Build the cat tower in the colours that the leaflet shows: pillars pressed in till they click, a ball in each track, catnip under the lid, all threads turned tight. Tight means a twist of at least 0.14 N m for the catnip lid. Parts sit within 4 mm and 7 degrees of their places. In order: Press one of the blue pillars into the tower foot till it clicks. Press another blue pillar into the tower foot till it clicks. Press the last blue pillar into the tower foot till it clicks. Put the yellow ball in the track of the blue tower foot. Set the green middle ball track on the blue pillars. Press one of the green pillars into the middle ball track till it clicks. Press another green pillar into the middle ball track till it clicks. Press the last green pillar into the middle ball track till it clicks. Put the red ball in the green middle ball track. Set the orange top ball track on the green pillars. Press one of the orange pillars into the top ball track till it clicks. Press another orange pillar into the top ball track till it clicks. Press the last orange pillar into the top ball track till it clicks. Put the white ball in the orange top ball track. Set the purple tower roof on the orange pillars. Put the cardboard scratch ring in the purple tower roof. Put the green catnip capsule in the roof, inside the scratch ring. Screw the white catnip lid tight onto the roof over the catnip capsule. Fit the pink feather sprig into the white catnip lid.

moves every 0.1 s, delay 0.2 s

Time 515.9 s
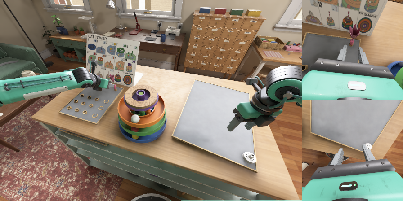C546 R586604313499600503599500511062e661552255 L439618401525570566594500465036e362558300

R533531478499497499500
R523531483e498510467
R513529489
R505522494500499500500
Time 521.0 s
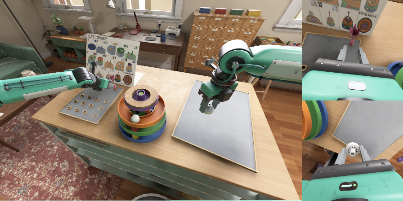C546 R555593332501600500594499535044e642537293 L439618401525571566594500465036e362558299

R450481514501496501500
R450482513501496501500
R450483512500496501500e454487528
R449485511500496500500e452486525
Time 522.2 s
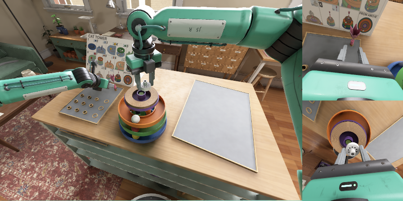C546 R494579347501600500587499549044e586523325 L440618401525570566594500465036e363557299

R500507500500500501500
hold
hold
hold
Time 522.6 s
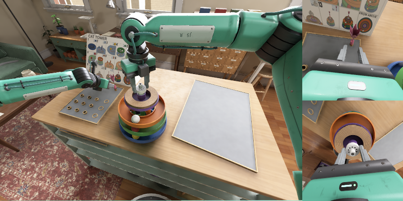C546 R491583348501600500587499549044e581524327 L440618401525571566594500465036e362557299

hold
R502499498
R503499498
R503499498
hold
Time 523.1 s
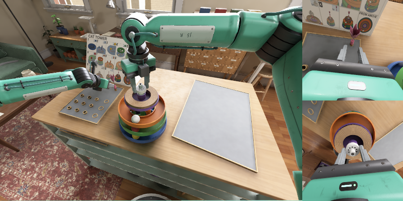C546 R491583348501600500587499549044e582525327 L440618401525570566594500465036e362557299

hold
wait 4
R501504499
R500508500
R500508500
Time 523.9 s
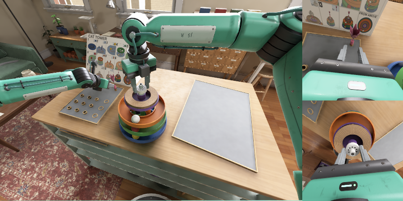C546 R491583347501600500587499549044e582525327 L440618401525570566594500465036e362557299

R501505499
R501504498
R501503499
hold
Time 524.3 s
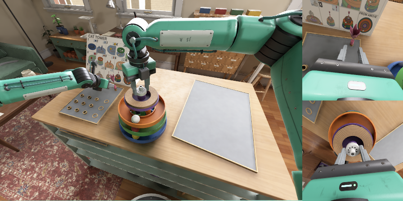C546 R491586348501600500587499550044e582526327 L440618401525570566594500465036e362557299

hold
hold
R501500499500516500500
R501501499500533500500
R501501499500547500500e498488496
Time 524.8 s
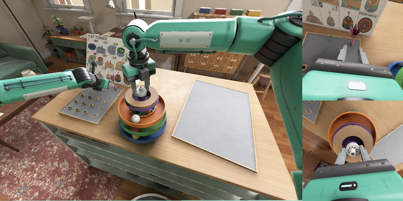C546 R491586348501600500587499549044e582527328 L440618401525570566594500465036e362558299

R501501499500554501500
R501501499500557501500
R501501499500558501500
R501501499500558501500e496486495
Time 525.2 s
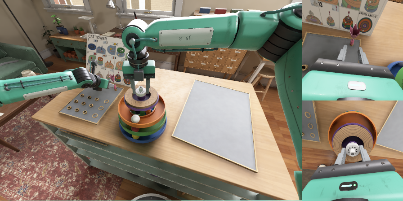C546 R491586348501600500600499491044e581522326 L440618401525570566594500465036e362558299

R500501499500558501500
R500501499501558500500
R500501499501558500500e494484493
R501501499500558501500
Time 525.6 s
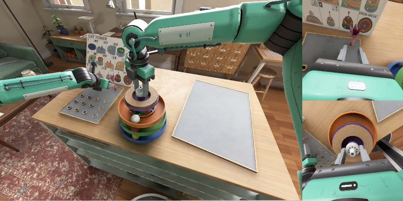C546 R491587348501600500561499421044e580516324 L440618401525570566594500465036e362558299

R500501499501558501500
R500501499501558500500e491482491
R501501499500557500500
R501501499500557500500
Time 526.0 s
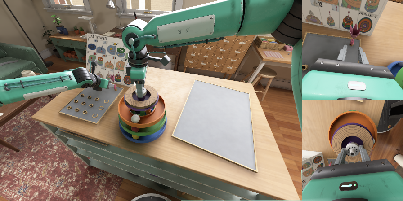C546 R491586348501600500482500402044e578509321 L439618401525570566594500465036e362558299

R501501499500558500500e487481489
R501501499500558500500
R501502498500558500500
R501502498500558500500
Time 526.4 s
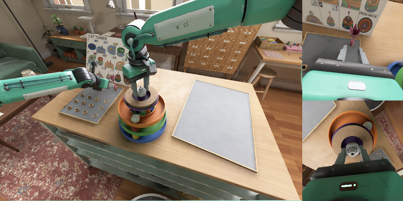C546 R491586348500600500415500447044e574501316 L439618401525570566594500465036e362557299

R500502498500558500500
R500502498500557500500e478481485
R501502498500557500500
R501502498500558500500
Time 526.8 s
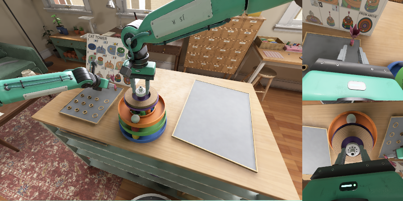C546 R491586348500600500404500527044e568493311 L440618401525570566594500465036e362557299

R501502499500557500500e484491491
R501502498500551500500
R501502498500542500512
R501502498500525500500
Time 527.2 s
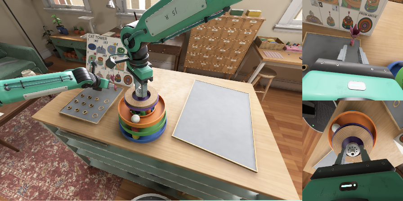C546 R491587348501600501454500589044e560485304 L440618401525570566594500465036e363558300

hold
hold
R502499499500496500500
R501499499500480500500
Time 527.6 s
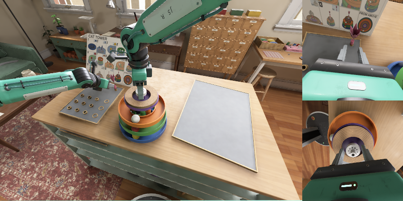C546 R491587348501600500492500600056e556483301 L440618401525570566594500465036e363558299

R501499499500462500500
R501499499500450500500
R502499499500445500500
R501499499500443500500
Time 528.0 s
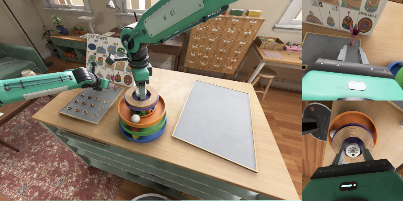C546 R491587348501600500466500594056e560485304 L440618401525570566594500465036e363558299

R501499499500442500500
R501499499500442500500
R501499499500443500500
R501499499500443500500
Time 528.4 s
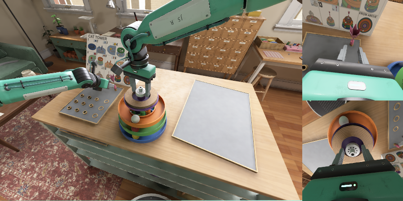C546 R491587348501600500408501540056e568494311 L440618401525570566594500465036e362557299

R501499499500443500500e511521513
R501499498500442501500
R501499498500442500500
R502499499500442500500e507520511
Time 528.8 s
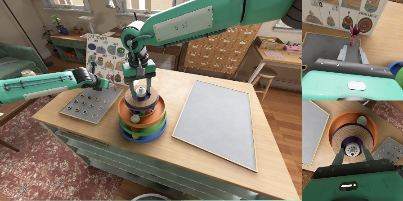C546 R491587348501600500409501459056e574503317 L440618401525570566594500465036e362557299

R502499499500443500500
R501499499500443500500
R501499499500442500500e504519509
R501499499500442500500
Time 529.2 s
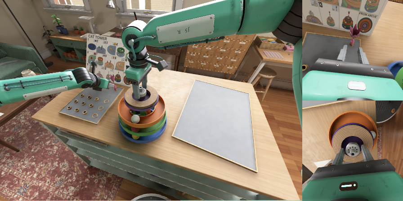C546 R491587348501600500469500405056e578510321 L440618401525570566594500465036e362557299

R501499499500443500500
R501500499500443500500e503517507
R501500499500442500500
R501499498500442500500
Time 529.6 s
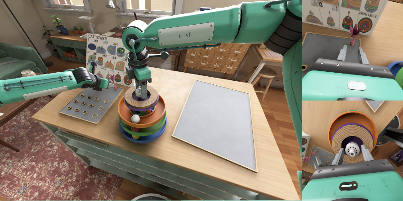C546 R491587348501600500549500413056e580518325 L440618401525570566594500465036e362558299

R502499499500443500500
R502499499500446500500e500512504
R501499499500452500500
R500499499500470500500
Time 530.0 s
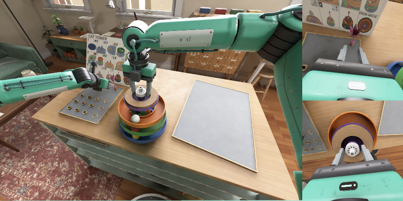C546 R491587348500600500597500477056e582525327 L440618401525570566594500465036e362558299

R501499499
hold
hold
R501499498501500500486
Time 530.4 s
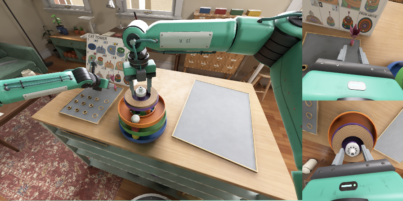C546 R491587348500600500597500523056e582527328 L440618401525570566594500465036e362557299

hold
hold
hold
R501500499500511500500
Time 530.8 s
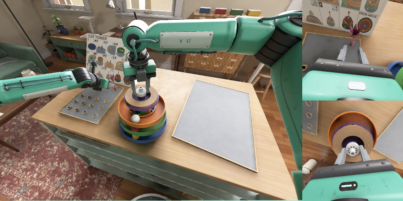C546 R491587348501600501597499523044e582526328 L440618401525570566594500465036e362557299

R501500499500530500500
R501500499500546500497
R501500499500554501500e497488496
R501500499500556501500
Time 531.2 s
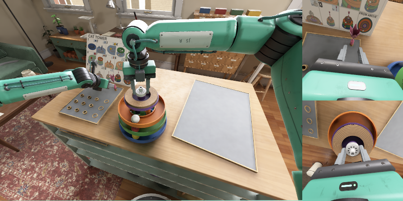C546 R491587348501600500600499504044e582526327 L440618401525570566594500465036e362557299

R501500499500557500500
R501500499500558500500e495486495
R501500499500558500500
R501500499500558501500
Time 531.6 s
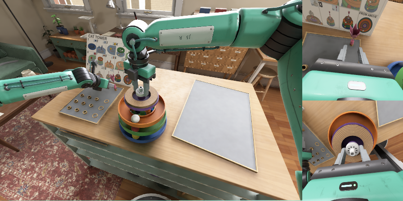C546 R491587348501600500573499432044e581520325 L440618401525570566594500465036e362557299

R501500499500558501500e495485494
R501500499500558500500
R501500498500557500500
R501500498500557500500
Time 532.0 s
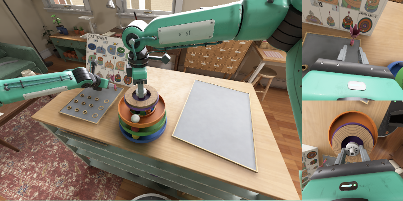C546 R491587348500600500498500400044e579513323 L440618401525570566594500465036e362557299

R501500498500558500500e490482491
R501500499500558500500
R501500499500558500500
R500501499500557500500
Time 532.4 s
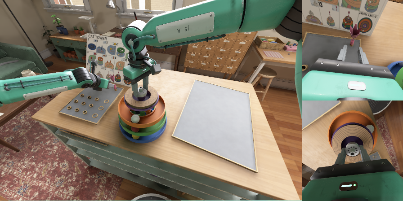C546 R491587348501600500425500434044e576506319 L440618401525570566594500465036e362557299

R500501498500557500500e484480488
R500501498500558500500
R500501498500558500500
R501501499500558500500
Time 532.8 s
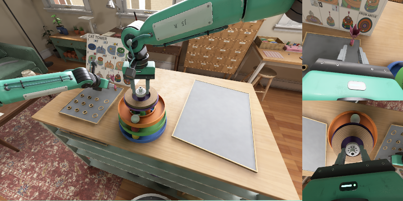C546 R491587348501600500401501510044e571498314 L439618401525570566594500465036e362558299

R501501499500557500500
R500501498500556500500
R500501498500553500500
R500501498500540500512
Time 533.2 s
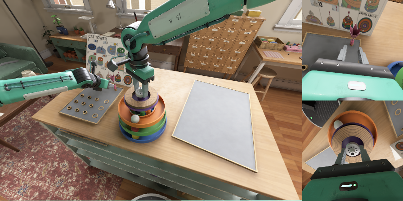C546 R491587348501600500441500581044e564489308 L439618401525570566594500465036e362558299

R500501499500519500500
R501501499500505500500
hold
R502499498500489500500
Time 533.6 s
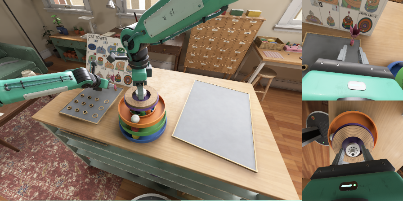C546 R491588348501600500493500600056e558485303 L440618401525570566594500465036e363558299

R501498498500470500500
R501499499500455500500
R501499500500447500500e517518517
R501499500500444500500
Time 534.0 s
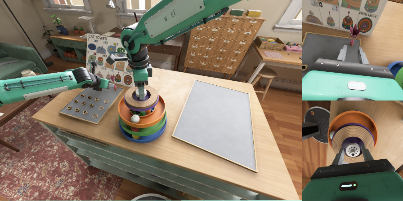C546 R491588348501600500475500597056e560486305 L440618401525570566594500465036e363558300

R501499499500442500500
R501499499500442500500
R502499499500443501500
R501499499500443501500e513521514
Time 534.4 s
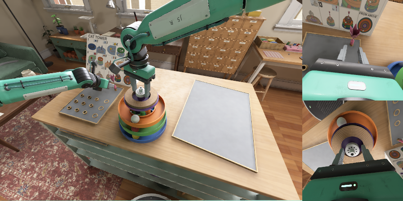C546 R491588348501600500413501550056e568494311 L440618401525570566594500465036e363557299

R501499499500442500500
R501499498501442500500
R501499499501443500500
R502500499500443500500e507520511
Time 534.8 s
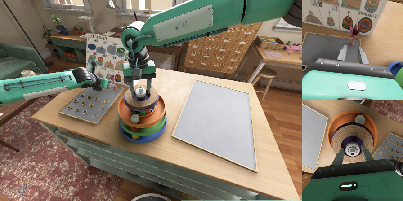C546 R491587348501600500405501470056e574502317 L440618401525570566594500465036e362557299

R501499499500442500500
R501499499500442500500
R501499499500442500500
R501500499500443500500e504518508
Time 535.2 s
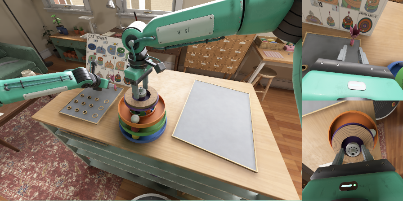C546 R491587348501600500458501409056e578510321 L440618401525570566594500465036e362557299

R501499499500443500500
R501499498500442500500
R501499499500442500500e502518507
R502500499500442500500
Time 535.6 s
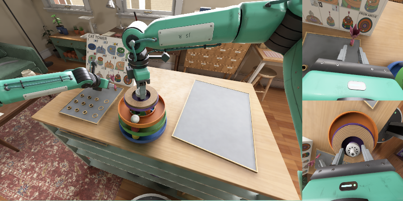C546 R491587348501600500539500408056e580517324 L440618401525570566594500465036e362557299

R501499499500443500500e501514505
R501500498500445500500
R501499499501448499500
R501500499501460499500
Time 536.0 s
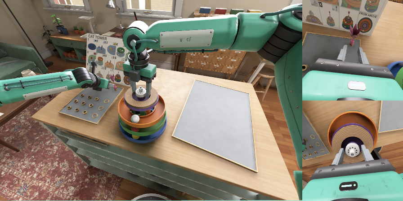C546 R491588348500600500594500466056e582524327 L440618401525570566594500465036e362557299

R501499499500480500500
hold
hold
hold
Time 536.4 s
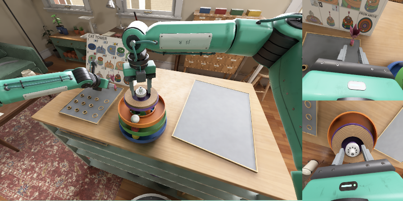C546 R491588348501600500598499521056e582528328 L440618401525570566594500465036e362557299

R501499499500500500486
hold
hold
hold
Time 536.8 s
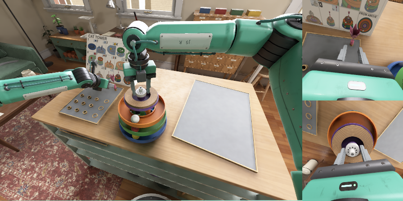C546 R491588348501600500598499521044e582528328 L440618401525570566594500465036e362557299

R501499499500511500500
R501499499500529500497e498492498
R501499499500545500500
R501499498501553501500
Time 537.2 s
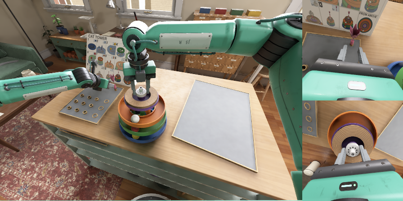C546 R491588348501600500599499511044e582528328 L440618401525570566594500465036e362557299

R501499498501556501500e498486495
R501499499500557501500
R501499499500558500500
R501499499500558500500
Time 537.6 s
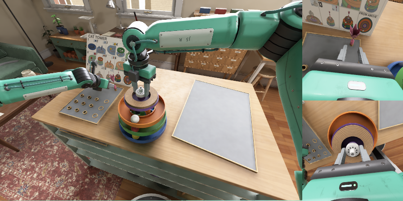C546 R491588348501600501580500439044e581522326 L440618401525571566594500465036e362557299

R500499499500558501500e495485494
R501499499500558501500
R501499499501558500500
R501499499501558500500
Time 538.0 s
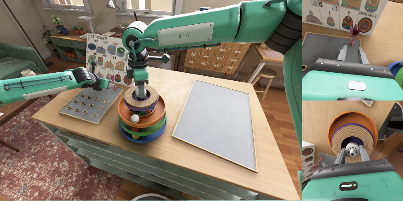C546 R491588348501600500509500400044e580516324 L440618401525570566594500465036e362557299

R501499499501557500500e492483492
R501500499500557501500
R501500499500558500500e489481491
R501500499500558500500
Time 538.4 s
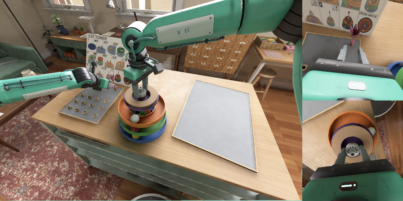C546 R491588348501600500433501426044e577509321 L440618401525570566594500465036e362557299

R500500499501558500500
R501500498501558500500
R501500499500558500500e484481487
R501500499500557500500
